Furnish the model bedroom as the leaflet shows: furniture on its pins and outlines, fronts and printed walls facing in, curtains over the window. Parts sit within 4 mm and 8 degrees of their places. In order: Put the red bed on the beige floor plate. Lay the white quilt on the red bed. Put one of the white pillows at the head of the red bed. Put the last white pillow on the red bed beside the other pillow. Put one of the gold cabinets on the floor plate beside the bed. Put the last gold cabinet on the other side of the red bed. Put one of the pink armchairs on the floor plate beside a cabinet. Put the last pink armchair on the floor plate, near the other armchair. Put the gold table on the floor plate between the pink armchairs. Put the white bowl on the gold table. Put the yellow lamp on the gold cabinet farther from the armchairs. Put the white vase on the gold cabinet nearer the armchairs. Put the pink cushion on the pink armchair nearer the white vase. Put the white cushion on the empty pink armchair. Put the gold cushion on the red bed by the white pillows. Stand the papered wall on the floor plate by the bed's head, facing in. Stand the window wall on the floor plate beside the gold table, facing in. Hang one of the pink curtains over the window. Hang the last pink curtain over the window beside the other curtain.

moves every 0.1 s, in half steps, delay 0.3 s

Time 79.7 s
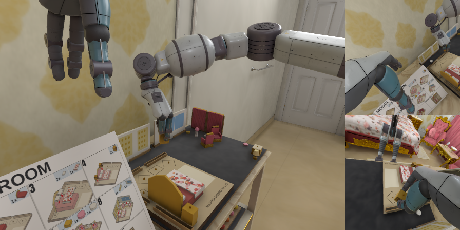C519 R496582431508598518530515406011t521536653i523580655m509555579e584498459 L466513333500600500564500423119t522514652i530370654m506370654e501493204

R471488404498556503500
R470496406496554502500
R472508409496552502500
R475524416499548502500
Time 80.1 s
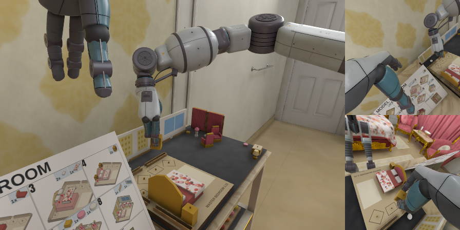C519 R490577411515598514491515402011t521536653i523580655m509555579e583491457 L466513333500600500564500423119t522514652i530370654m506370654e501493204

R478540431499540502500
R484556449498530503500
R491570469498518503500
R496576486
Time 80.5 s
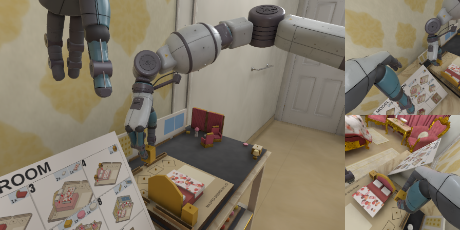C519 R485580393519598508458515411011t521536653i523580655m509555579e581485453 L466513333500600500564500423119t522514652i530370654m506370654e501493204

R498572496499504502500
R500562500
R500542500
R500522500
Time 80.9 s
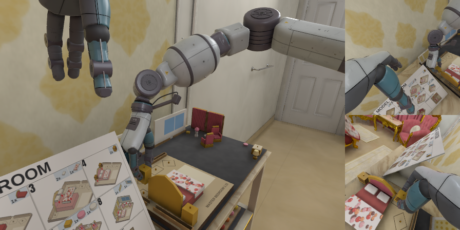C519 R483593387519598505449515416011t521536653i523580655m509555579e576488450 L466513333500600500564500423119t522514652i530370654m506370654e501493204

hold
hold
hold
R501500503499498502500t504515496m500501500
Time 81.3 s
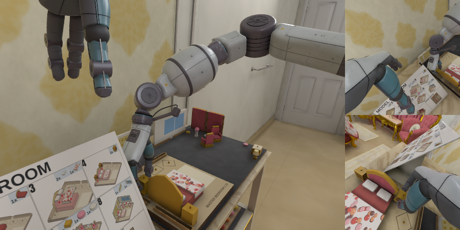C519 R483601387518598505448514416011t521536653i523580655m509555579e575494450 L466513333500600500564500423119t522514652i530370654m506370654e501493204

R501504505495498504500
R501508505494498503500
R502512504
R500512500
R498512499
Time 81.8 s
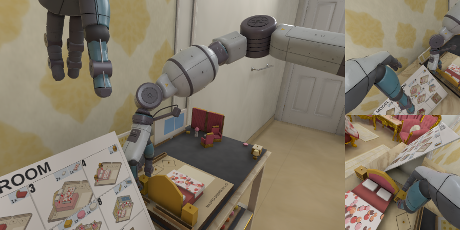C519 R483601387517598504448512415012t522536653i523580655m509556578e576495451 L466513333500600500564500423119t522514652i530370654m506370654e501493204

R500512500
R500498500
Rt500514496
hold
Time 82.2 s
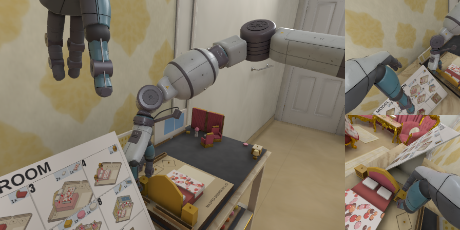C519 R483602388516599502448510415011t523536653i523579654m509556578e576498453 L466513333500600500564500423119t522514652i530370654m506370654e501493204

hold
hold
hold
R500496500496502502500
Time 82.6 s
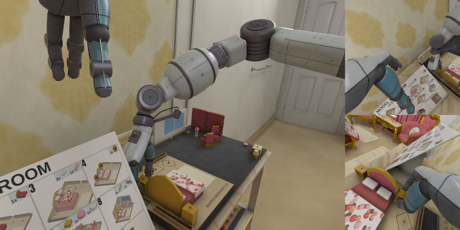C519 R483602388516599502448510415011t523536653i523579654m509556578e576497453 L466513333500600500564500423119t522514652i530370654m506370654e501493204

R502494501492504505500
R502496504491506507500
R502498504491508507500
R503498502490508506500
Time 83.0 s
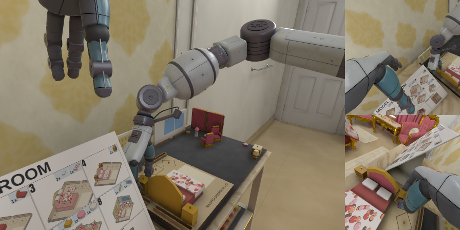C519 R483602387516599501448509415011t523536653i523579654m509556578e577497453 L466513333500600500564500423119t522514652i530370654m506370654e501493204

R502500501489508507500
R501500503492506505500
hold
hold
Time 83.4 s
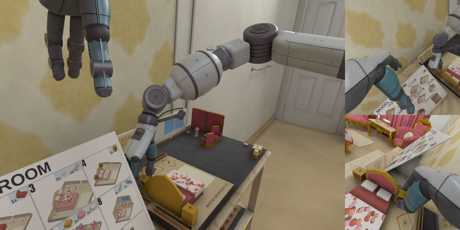C519 R483601388511599494443501418011t523536653i523579654m509556579e581500457 L466513333500600500564500423119t522514652i530370654m506370654e501493204

hold
hold
R501506498
R501510498
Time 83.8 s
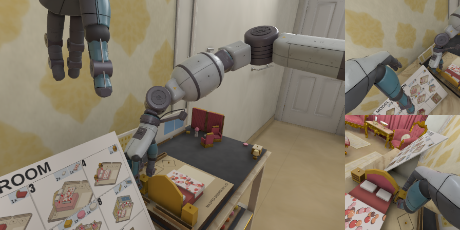C519 R483601388509599491442498419011t523536653i523579654m509556578e583502459 L466513333500600500564500423119t522514652i530370654m506370654e501493204

R501512498
R498512499
R500512500
R500512500
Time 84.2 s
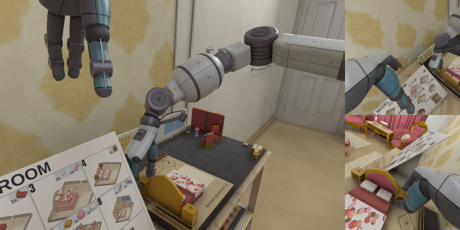C519 R483602387509599491442498419011t523536653i523579654m509556579e583502459 L466513333500600500564500423119t522514652i530370654m506370654e501493204

hold
R500504500
hold
hold
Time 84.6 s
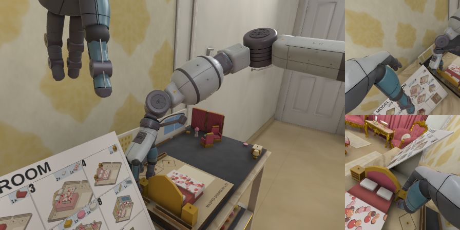C519 R483605387509599491442498419011t523536653i523579654m509556579e583504459 L466513333500600500564500423119t522514652i530370654m506370654e501493204

R500500500
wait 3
Rt500512497i502487496
Rt500505499i501495499
Rt500499500i500501500
hold
Rt500499500
Ri500501500
Rt500498500i499502500
Rt500496500i499504500
Rt500496500
Ri500503500m500499505
Ri500502500m500500507
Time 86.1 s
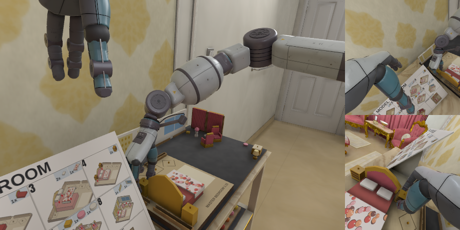C519 R483605387509599491442498419015t522534653i523582655m509556579e583504459 L466513333500600500564500423119t522514652i530370654m506370654e501493204

Rt500499500m500500507
Rm500501505
R500482500m500500503
R502458501t499498501i499501500m500500503
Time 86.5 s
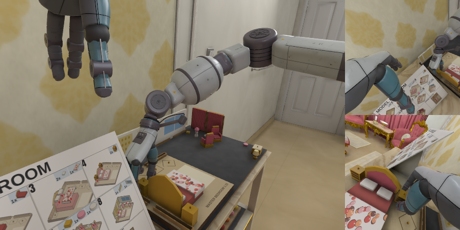C519 R483605387509599491442498419020t522530653i523586655m509555583e583504459 L466513333500600500564500423119t522514652i530370654m506370654e501493204

R507438511500502500500t499495501i499505500m500500503
R518432525500506500500t500492500i499508500
R532436544502510501500t500490500i499510500m500500502
R546446560502512504500m500499502
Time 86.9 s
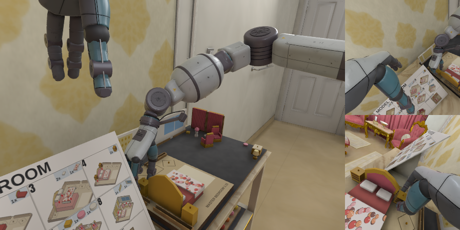C519 R483601388509599491442498419022t522529653i522587655m509556588e583501459 L466513333500600500564500423119t522514652i530370654m506370654e501493204

R555462572502514504500
R561476578502516504500m500499502
R563486581502516504500
R566490585502518504500
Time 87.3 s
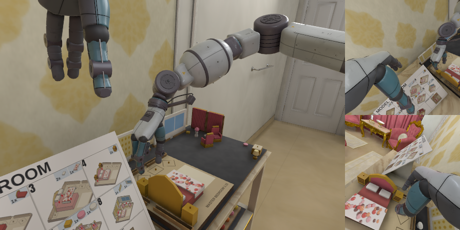C519 R489588395507599492437498423036t521519653i521597655m509555591e593490463 L466513333500600501564500423119t522514652i530370654m506370654e501493204

R567494588503518502500
R568498589505518503500
R569500587505518503500
R571500588504518505500
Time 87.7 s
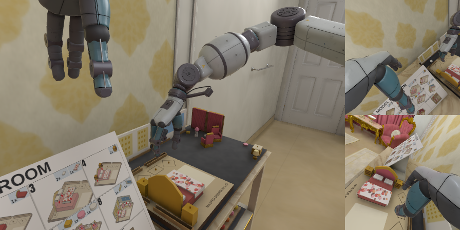C519 R501585412503600493428497431038t521518653i521598655m509554593e612483471 L466513333500600501564500423119t522514652i530370654m506370654e501493204

R570498590505518503500
R570500590505520503500
R567498588505520503500e591490507
R568500589505518503500
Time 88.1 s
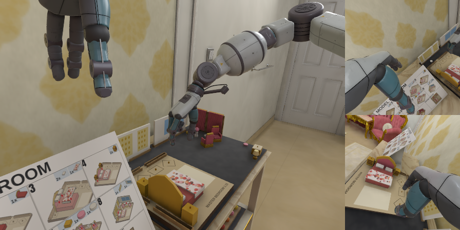C519 R515584430499600496420497440038t521518653i521598655m509554593e631478476 L466513333500600501564500423119t522514652i530370654m506370654e501493204

R568500589506518501500
R567500591506518501500e586500500
R567500588506518501500e596522503
R568502589505518503500e605552506
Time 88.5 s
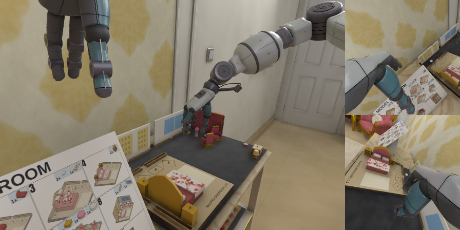C519 R529584448496600499413496452038t521518653i521598655m509554593e651477478 L466514333500600501564500423119t522514652i530370654m506370654e501493204

R567504588505520503500e603558503
R565510587506520501500e596562499
R562516580506518501500e580550494
R557524576506516501500e565542492
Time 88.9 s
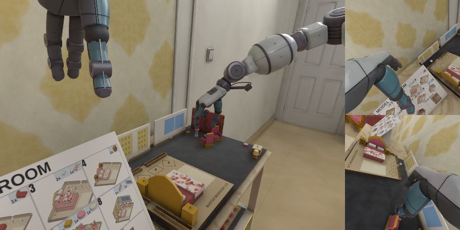C519 R542584466494600504407496463038t521518653i521598655m509554593e670481478 L466513333500600501564500423119t522514652i530370654m506370654e501493204

R549534566504514500500e552546494
R544550556504512500500
R529556541504508500500
R518556525
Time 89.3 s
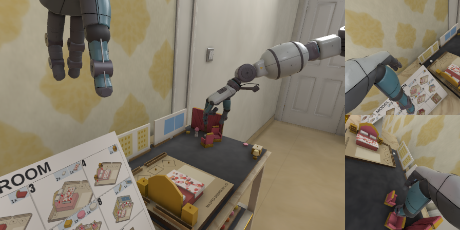C519 R555587484493599508403495475038t521518653i521598655m509554593e688492477 L466513333500600501564500423119t522514652i530370654m506370654e501493204

R507540509500502500500
R502518501500502500500
R500502500
hold
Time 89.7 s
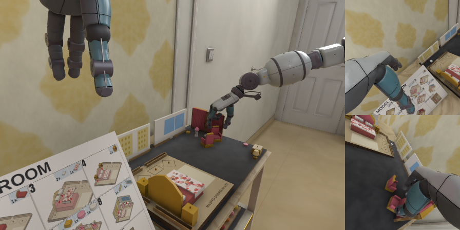C519 R561597492493599510402496481038t521518653i521598655m509554593e692500477 L467513333500600500564500423119t522514652i530370654m506370654e501493204

hold
R502516501e501514503
R502532501e502528501
R502542501500502500500e498528503
